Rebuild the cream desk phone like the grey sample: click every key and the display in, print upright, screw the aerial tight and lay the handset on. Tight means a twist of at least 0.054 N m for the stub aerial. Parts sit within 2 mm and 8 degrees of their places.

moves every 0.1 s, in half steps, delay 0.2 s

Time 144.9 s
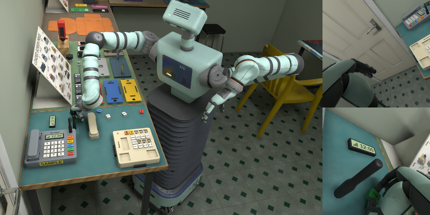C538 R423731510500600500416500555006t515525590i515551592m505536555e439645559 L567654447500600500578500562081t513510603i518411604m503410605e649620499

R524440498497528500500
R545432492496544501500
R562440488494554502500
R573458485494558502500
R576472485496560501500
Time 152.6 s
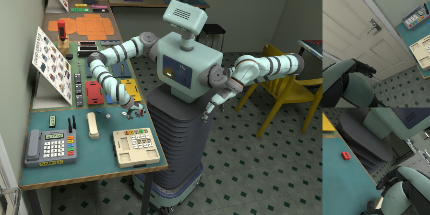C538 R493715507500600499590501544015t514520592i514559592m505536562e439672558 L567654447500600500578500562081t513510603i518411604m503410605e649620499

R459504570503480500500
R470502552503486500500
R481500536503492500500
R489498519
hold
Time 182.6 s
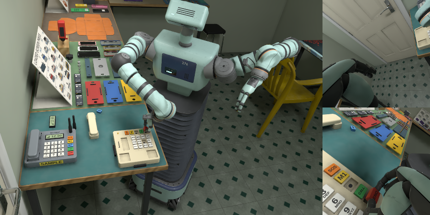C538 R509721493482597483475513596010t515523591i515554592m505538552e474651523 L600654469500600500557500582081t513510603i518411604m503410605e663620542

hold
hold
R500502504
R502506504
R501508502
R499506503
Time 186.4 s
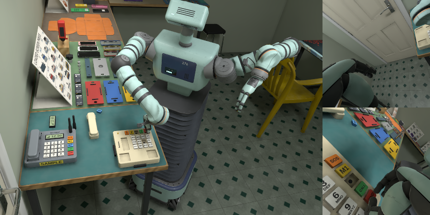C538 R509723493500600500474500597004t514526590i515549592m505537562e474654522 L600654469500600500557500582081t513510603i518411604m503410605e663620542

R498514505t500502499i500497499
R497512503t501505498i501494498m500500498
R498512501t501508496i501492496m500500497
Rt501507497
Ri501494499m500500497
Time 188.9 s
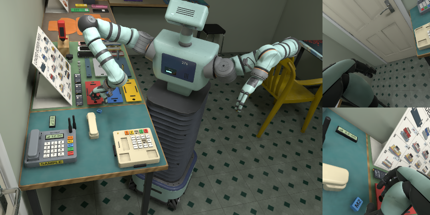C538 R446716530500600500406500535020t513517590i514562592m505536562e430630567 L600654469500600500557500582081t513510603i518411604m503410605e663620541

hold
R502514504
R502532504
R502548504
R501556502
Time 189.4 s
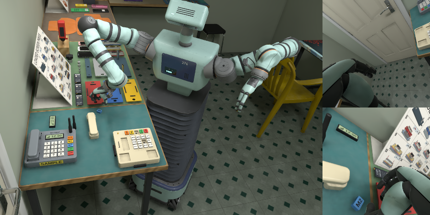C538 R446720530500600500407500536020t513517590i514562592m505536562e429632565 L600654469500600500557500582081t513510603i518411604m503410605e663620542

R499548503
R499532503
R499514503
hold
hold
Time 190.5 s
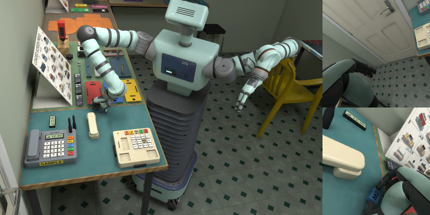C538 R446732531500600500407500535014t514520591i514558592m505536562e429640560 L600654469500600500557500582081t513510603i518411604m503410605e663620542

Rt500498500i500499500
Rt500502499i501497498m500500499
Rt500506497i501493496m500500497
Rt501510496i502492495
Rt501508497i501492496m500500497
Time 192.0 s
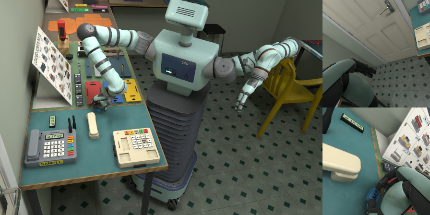C538 R447725530500600499408500539010t515523591i515554592m505537554e430635562 L600654469500600500557500582081t513510603i518411604m503410605e663620542

R579452440489542500500
R589470431487546501500
R591484431487548501500
R591492431488548503500
R591498431486548503500
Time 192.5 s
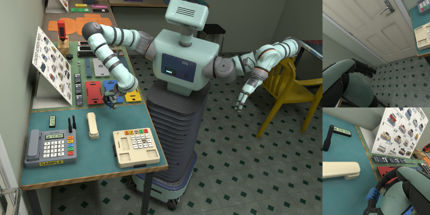C538 R467712514497599489429505570010t515523590i515554592m505538553e442634546 L600654469500600500557500582081t513510603i518411604m503410605e663620541

R591504431486546503500
R588510434489542505500
R576522443491534506500
R557534455491526504500
R533536474493516503500
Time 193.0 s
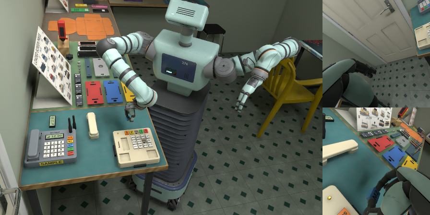C538 R489712496487598484461510592010t515523590i515554592m505538553e459641530 L600654469500600500557500582081t513510603i518411604m503410605e663620542

R510530494496508500500e511536489
R500518500e498526496
R498506501
R499502503498500501500
hold
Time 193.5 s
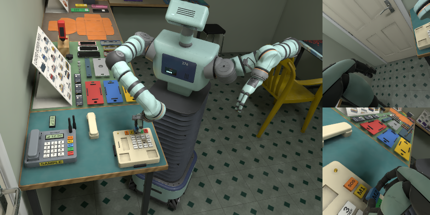C538 R497721489483597482474513596010t515523591i515554592m505538553e468651525 L600654469500600500557500582081t513510603i518411604m503410605e663620542

hold
hold
R499502503
R499506503
R500506504502500499500
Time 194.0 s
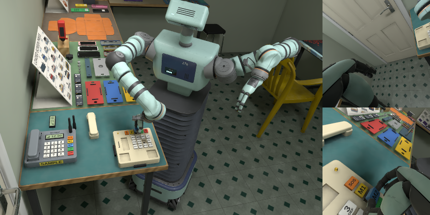C538 R498721489482597482474514596010t515523591i515554592m505538553e468651525 L600654469500600500557500582081t513510603i518411604m503410605e663620542

R500506504
R500504506
R502500510499500498500
R499500507506498489500
R497500503514498481500
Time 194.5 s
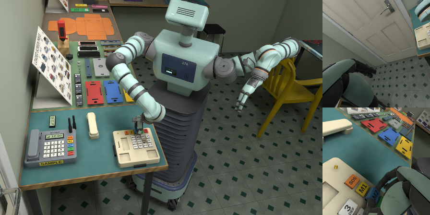C538 R498723490483597482474513596010t515523591i515554592m505538553e467653525 L600654469500600500557500582081t513510603i518411604m503410605e663620542

R496500502515498479500
R496500502513498479500
R497498503509498485500
hold
R499498503
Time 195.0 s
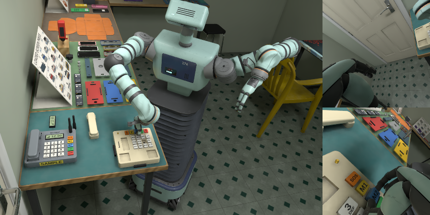C538 R498724490499600494474506596010t515523591i515554592m505538553e466655525 L600654469500600500557500582081t513510603i518411604m503410605e663620542

hold
Rt500507497i501492496
Rt500502499i500497499
Rt500499500i500501500
Rt500498500
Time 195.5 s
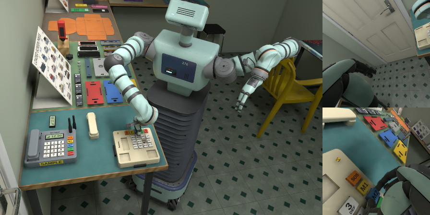C538 R498724490500600494474506596010t515523591i515554592m505538553e466655525 L600654469500600500557500582081t513510603i518411604m503410605e663620542

Rt500497500i500502500
Rt500497500i500502500
Rt500497500i500503500
Rt499499500i499503500m500499502
R499496503m500500505
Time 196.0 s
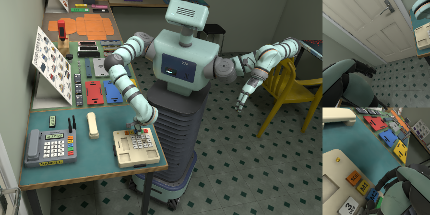C538 R498724490500600494474506596015t515520591i515556592m505538553e466655525 L600654469500600500557500582081t513510603i518411604m503410605e663620542

R499488503503500501500t499501500m500500505
R499480503507500501500t500503500i500496500m500500508
R498482501509500501500t501509500i501491500
R498488501506500500500t500507500i500495500
R498494501t500504498i500497498m500500501
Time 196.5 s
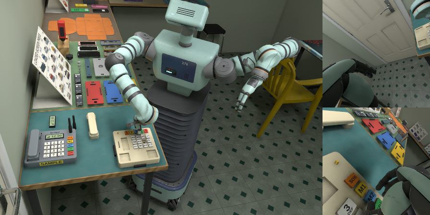C538 R498722490500600499474501597012t514521591i514555592m506537561e468653524 L600654469500600500557500582081t513510603i518411604m503410605e663620542

Rt499498499i500497499
R499500503t500500499i500496500
R499504503t500501501i500496501
R499508503t500503500
R500512504t500504501
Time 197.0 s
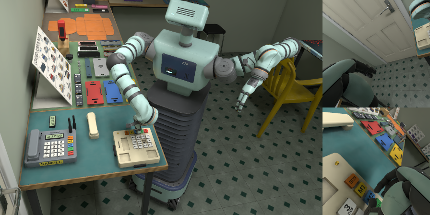C538 R498722490500600500474500597006t514525590i515550592m506537562e469653524 L600654469500600500557500582081t513510603i518411604m503410605e663620542

R500514504t500504500
R499514503t501500500i500499500
Rt501502498i501496498m500500499
R498512501t501506497i501493497m500500497
Rt501509496i501491496
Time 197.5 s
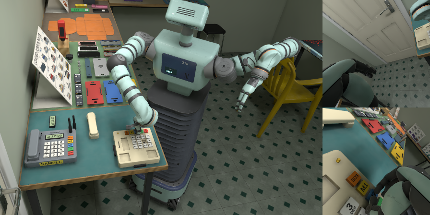C538 R498724490500600500474500597001t514528590i516548590m506537562e469655524 L600654469500600500557500582081t513510603i518411604m503410605e663620542

Rt501507498i501493498m500500497
R499502503i501497500
R499486503t501500501i500501502
R498466501t499493503i498510503m500500502
R499440503t499489503i497516503m500500504
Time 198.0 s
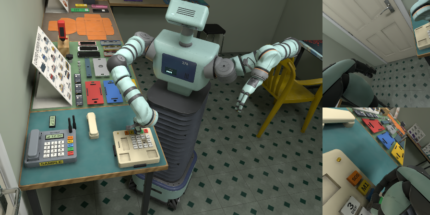C538 R498724490500600500474500597000t515533588i517542588m506537558e469655524 L600654469500600500557500582081t513510603i518411604m503410605e663620541

R500426504t499487503i497515502
R500436506
R500454504t500496500
R499476503i500501500
hold
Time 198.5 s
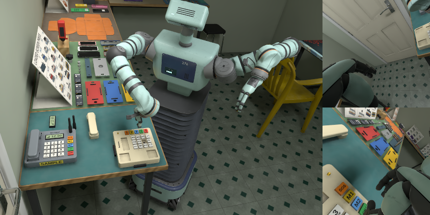C538 R498708490500600500474500597016t514520591i514559591m506537562e468644526 L600654469500600500557500582081t513510603i518411604m503410605e663620542

hold
R499498503
B499500499
B494496490
B484490474
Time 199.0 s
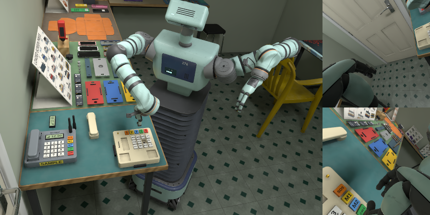C538 R498708490500600500474500597016t514520591i514559591m506537562e468643526 L600654469500600500557500582081t513510603i518411604m503410605e663620542

B474484458
B467479446
B463477440
B462477440
B466480447
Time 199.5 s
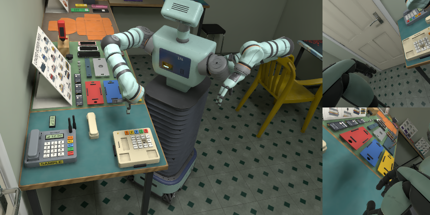C538 R479707519500600500490500600016t514520591i514559591m506537562e456643559 L576653481500600499570500572081t513510603i518411604m503410605e651620542

B474484459
B485491475
B494495488
B497490485
B494478470
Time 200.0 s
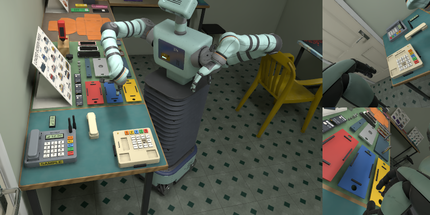C538 R469707544500600500504500600016t514520591i514559591m506537562e452643585 L560654493500600499579500562081t513510603i518411604m503410605e642620542

B490467454
B487460443
B486457439
B486459442
B488465451
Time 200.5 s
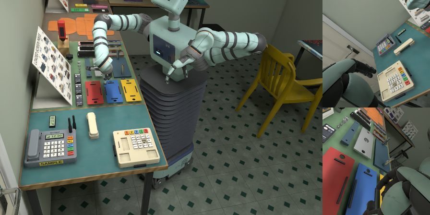C538 R446708577500600499522501598016t514520591i514559591m506537562e437643622 L526653511500600499588500547081t513510603i518411604m503410605e617620545

B492475464
B496488482
hold
hold
hold
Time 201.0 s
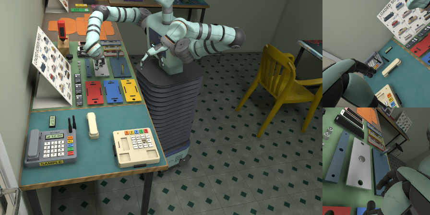C538 R436708599500600499532500595016t514520591i514559591m506537562e432643644 L509653525500600499593500537081t513510603i518411604m503410605e602620549

hold
hold
hold
hold
hold
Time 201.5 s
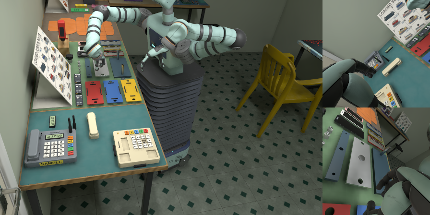C538 R436708598500600500532500595016t514520591i514559591m506537562e432643644 L509654524500600500593500537081t513510603i518411604m503410605e602620549

R500480507500496500500
R496464524498488499500
R490468558498474496500
R483478590499458494500
R480488602502448494500
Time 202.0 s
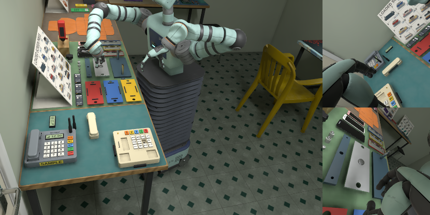C538 R436703601500600499525501597016t514520591i514559591m506537562e431640646 L510654523500600500593500537081t513510603i518411604m503410605e602620549

R478494601503446492500
R474496593503444492500
R467498584503444492500
R457498575504444493500
R446498565504442493500
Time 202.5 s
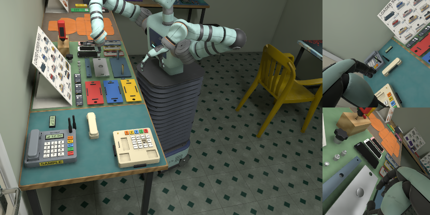C538 R428701629508600501471501596016t514520591i514559591m506537562e425627672 L509654523500600500593500537081t513510603i518411604m503410605e602620549

R440498554506444494500
R434498545505444496500
R431498535505444496500
R428498529507442497500
R427496523507442497500
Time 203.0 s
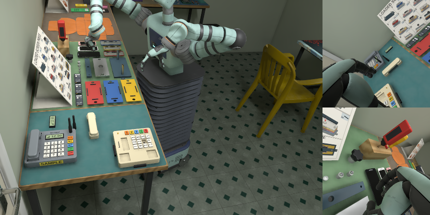C538 R413701642510599509429501571016t514520591i514559591m506537562e425622685 L509654523500600500593500537081t513510603i518411604m503410605e602620549

R426498517507444497500
R423498514507444500500
R422498512506442502500
R421498510506442502500
R420498509507444500500
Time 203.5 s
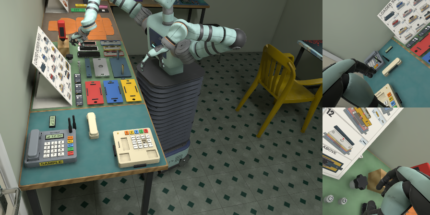C538 R390701647504598521402500518016t514520591i514559591m506537562e426623699 L509654523500600500593500537081t513510603i518411604m503410605e602620549

R415500508506444502500
R412506508505442503500
R410514509505442503500
R410522509505444503500
R422538508504450505500
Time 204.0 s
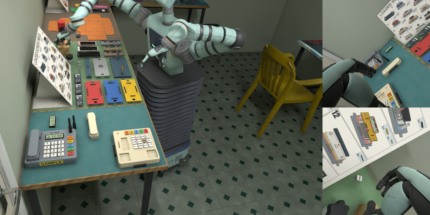C538 R366703649491596527407501464016t514520591i514559591m506537562e424630706 L509654524500600500593500537081t513510603i518411604m503410605e602620549

R441552509503458507500
R467548507501470506500
R489538502501480503500
R499520502
hold
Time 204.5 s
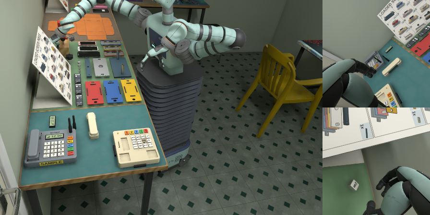C538 R352716650480595525424501435016t514520591i514559591m506537562e420639706 L509654524500600500593500537081t513510603i518411604m503410605e602620549

R503498502499500502500
hold
hold
R488504485500494500500
R478514471500490500500
